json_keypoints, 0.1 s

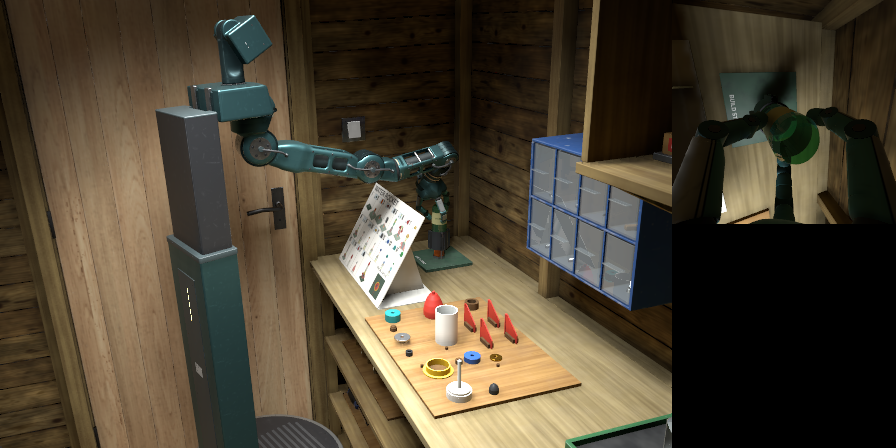R 688 -96 967, 36 8 -93, 60 -78 17, 50, tips 0 -30 153, 33 19 153, -27 16 153. Base. Camera -713 -1530 1627, 53 78 -32, 81 -58 -5
{"arm": {"points": [644.7, -105.5, 1078.0, 667.2, -68.9, 960.6, 709.4, -123.9, 972.6], "thumb": [0.0, -30.2, 153.2], "index": [33.3, 19.3, 153.0], "middle": [-27.5, 15.9, 152.5]}, "base": [0.0, 0.0, 0.000]}

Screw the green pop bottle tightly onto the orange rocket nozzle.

{"arm": {"points": [644.5, -99.6, 1077.9, 672.6, -67.8, 960.8, 705.3, -124.7, 972.2], "thumb": [0.0, -30.0, 153.0], "index": [32.7, 18.4, 152.9], "middle": [-23.5, 12.8, 152.5]}}
